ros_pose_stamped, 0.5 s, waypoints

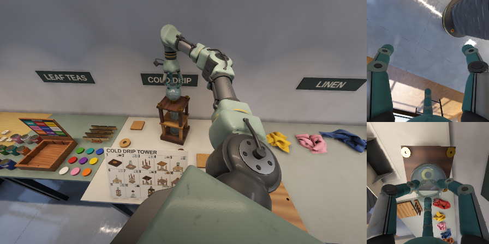R 490 -597 436, 1 -1 -100, -25 -97 1, 42, tips 0 -27 146, 26 15 146, -26 15 146. L 96 538 450, 0 0 -100, 0 -100 0, 142, tips 0 82 147, 71 -41 147, -71 -41 147. Base. Head -57 43. Camera 71 -70 774, 40 -61 -69, -84 -55 0
right_pose: {position: {x: 0.4903, y: -0.5972, z: 0.4364}, orientation: {x: 0.992, y: -0.127, z: 0.004, w: 0.006}}
right_gripper: {position: 0.0420}
right_thumb: {thumb_x: 0.0000, thumb_y: -0.0269, thumb_z: 0.1460}
right_index: {index_x: 0.0255, index_y: 0.0149, index_z: 0.1458}
right_middle: {middle_x: -0.0264, middle_y: 0.0153, middle_z: 0.1457}
left_pose: {position: {x: 0.0960, y: 0.5385, z: 0.4502}, orientation: {x: -1.000, y: 0.000, z: 0.002, w: 0.001}}
left_gripper: {position: 0.1421}
left_thumb: {thumb_x: 0.0000, thumb_y: 0.0820, thumb_z: 0.1466}
left_index: {index_x: 0.0711, index_y: -0.0411, index_z: 0.1465}
left_middle: {middle_x: -0.0711, middle_y: -0.0410, middle_z: 0.1465}
base: {forward: 0.0000, left: 0.0000, turn_left: 0.000}
head: {pan: -0.991, tilt: 0.755}

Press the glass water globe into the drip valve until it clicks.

right_pose: {position: {x: 0.4899, y: -0.5961, z: 0.4246}, orientation: {x: 0.992, y: -0.127, z: 0.004, w: 0.006}}
right_gripper: {position: 0.0271}
right_thumb: {thumb_x: 0.0000, thumb_y: -0.0059, thumb_z: 0.1366}
right_index: {index_x: -0.0004, index_y: -0.0008, index_z: 0.1311}
right_middle: {middle_x: -0.0012, middle_y: -0.0003, middle_z: 0.1327}
left_pose: {position: {x: 0.0954, y: 0.5398, z: 0.4497}, orientation: {x: -1.000, y: 0.000, z: 0.002, w: 0.000}}
base: {forward: 0.0001, left: 0.0000, turn_left: 0.000}
